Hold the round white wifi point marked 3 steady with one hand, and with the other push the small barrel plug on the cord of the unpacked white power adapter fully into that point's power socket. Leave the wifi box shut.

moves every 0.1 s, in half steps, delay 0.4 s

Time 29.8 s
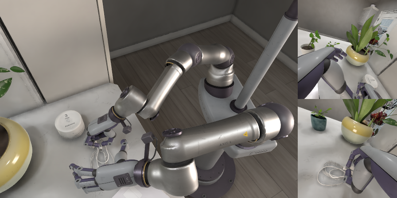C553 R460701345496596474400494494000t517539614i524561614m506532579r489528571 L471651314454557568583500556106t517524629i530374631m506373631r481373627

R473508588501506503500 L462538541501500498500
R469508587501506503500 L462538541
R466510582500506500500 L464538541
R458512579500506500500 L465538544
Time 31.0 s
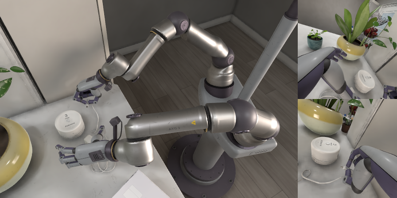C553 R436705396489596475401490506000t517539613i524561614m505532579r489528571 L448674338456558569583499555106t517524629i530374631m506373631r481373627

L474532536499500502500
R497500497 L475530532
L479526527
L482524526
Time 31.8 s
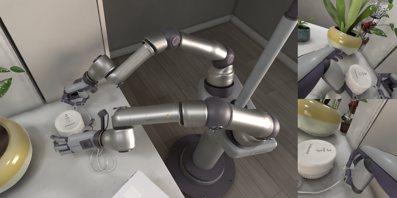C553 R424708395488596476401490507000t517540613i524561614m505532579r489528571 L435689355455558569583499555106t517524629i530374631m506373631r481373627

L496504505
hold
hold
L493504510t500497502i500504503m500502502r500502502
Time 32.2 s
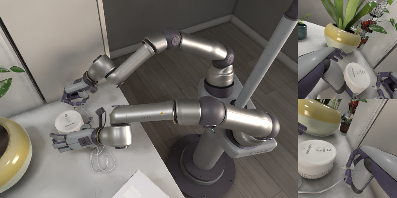C553 R424707395488596476401490507000t517540613i524561614m506532579r489528571 L432693359455557568583500556106t517524629i530374631m506373631r481373627

L485512521t500497501i500503501m500501500r501505503
L483520528t500492503i500506502m500502501
L483522528t500497502i500502501m500503502r500503502
L481522528t500497501i500504502m500502501
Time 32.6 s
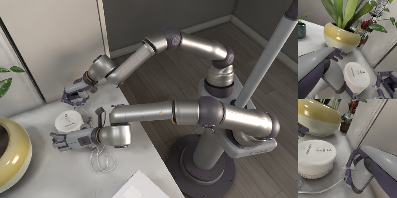C553 R424707395488596476401490507000t517540613i524561614m506532579r489528571 L432693359454557568583500556106t517524629i530374631m506373631r481373627

L484520524t500492502i500507503m500503501
L487518521t500502499i500499500m500501501
L490514518t500502499i500499499m500500501
Lt500496502i500502501m500503501
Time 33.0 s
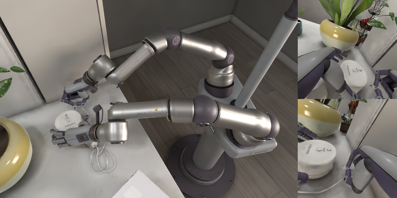C553 R424707395488596476401490507000t517540613i524561614m506532579r489528571 L428697365455558568583500556106t516518632i529379633m505375632r482377630

L497502501t500501500i500498499m500501500
hold
Lm500499500
Lt500500501i500502501m500501501r500503502
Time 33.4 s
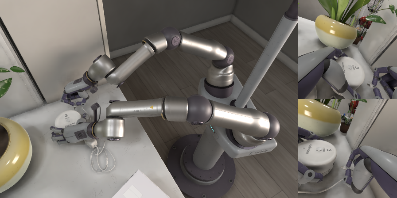C553 R424707395488596476401490507000t517540613i524561614m506532579r489528571 L425701369455558568583500556106t516518632i529380634m505377634r482378630

Lt500493504i499508504m500507504r501509503
Lt500489505i499511505m500511504r501512503
Lt501500499i500501500m500511502r501511502
Lt501501499i500498499m500510501r501510501
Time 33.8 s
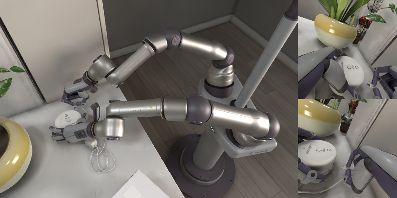C553 R424707395488596476401490507000t517540613i524561614m506532579r489528571 L424701370454557568583500556106t516518632i529379633m506378634r482378630

Li500499499m500505500r501512500
Lt499485505i499507503m500502501r500499500
Lt500469507i499516505m500504501r500495500
Lt500458506i499521505m500508501
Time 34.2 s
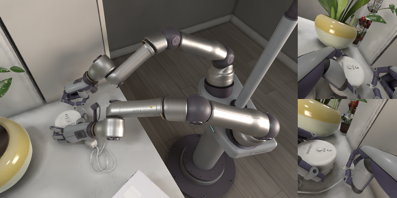C553 R424707395488596476401490507000t517540613i524561614m506532579r489528571 L425701369454557568583500556106t516516634i529381635m505388638r483389634

Lt501464504i499521505m500511500r500506501
Lt502468503i498523505m500513500r500505501
Li498523505m500515500r500505501
Li498524505m500514500
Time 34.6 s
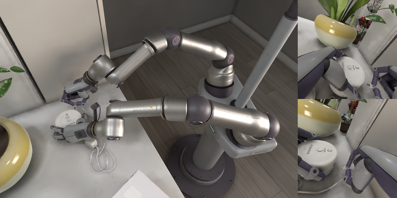C553 R424707395488596476401490507000t517540613i524561614m505532579r489528571 L425701370454557568583500556106t516513635i529383636m506390638r483391634

Rt500505497i500495497 Lt502470503i499520504
R498500499i499494497 L502502501500502500500t502471504i499518504m500512500r500503500
R497500497499498502500t500506497 L503502499500506500500t502473504i499517504m500511500
R497500497 L505502497501510498500t501474504i499517504
R496500501499500502500 L508502500501514498500t501474504i499516504
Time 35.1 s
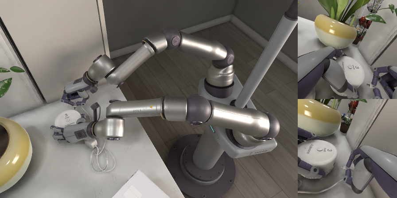C553 R424707395488596476401490507000t517540613i524561614m506532579r489528571 L425701370454557568583500556106t515509636i529384636m506390638r483391634

R496500501499500502500 L511502504501522498500t501475504i499516504r500504501
R496500501 L515502505501528498500i499517504
R496500499499500502500 L515502505503528499500t501476504i499517504m500511500
L515500505503524499500i499516504r500503500
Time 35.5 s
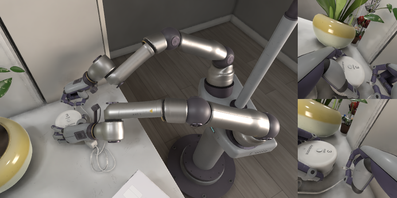C553 R424707394487596475401489506000t517539614i524560614m506532579r489528571 L426701369458557570586501551106t516509636i529384636m506389638r483391634

R497498501499498502500 L512502502501520498500t501476504i499517504
R497498501 L510502503501518498500
R497500501 L508502502501514498500
R499500497499500502500 L506502502501510498500
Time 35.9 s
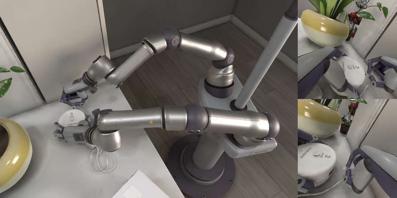C553 R423708394486596475401487506000t517539614i524560614m506532579r489528571 L429701371471557577594501534106t516510636i529383636m505389638r483391634

R498500499 L504502501
hold
hold
hold
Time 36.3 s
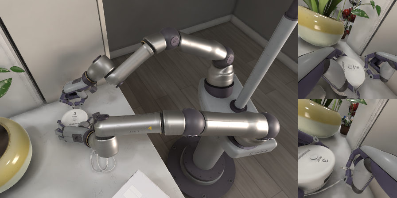C553 R422707394486596475401487506000t517539614i524560614m506532579r489528571 L431701371481557580597501523106t516510636i529384636m505389638r483391634

hold
hold
hold
hold
hold
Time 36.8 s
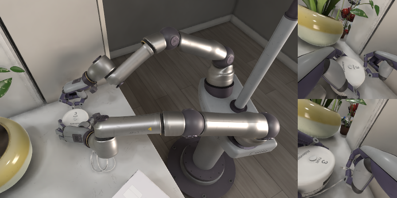C553 R422707394485595474401486506000t517539614i524560614m505532579r489528571 L432701371482557580598501522106t516510636i528384636m506390638r483391634

Lt501477504i499515504
R501500496
R503500490498504499500
R504500487498506499500
R505500483498506499500
R504500480
R503500482
R502500486500502500500
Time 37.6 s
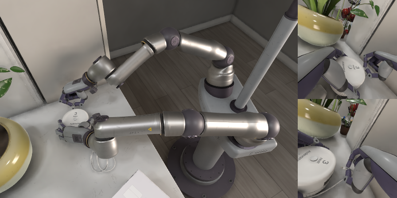C553 R422707393485595474401486507000t517539614i524560614m505532579r489528571 L432701371482557580598501522106t516511636i529384636m506390638r483391634

R502500488
R501500490
R499500496
hold
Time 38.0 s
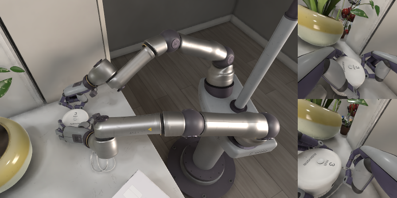C553 R423707390484595473401487510000t516539614i524560614m506532579r489528571 L432701371482557580598500522106t516510636i529384636m505390638r483391634

hold
hold
hold
R499500497 Lt500478503i500515503r500503501
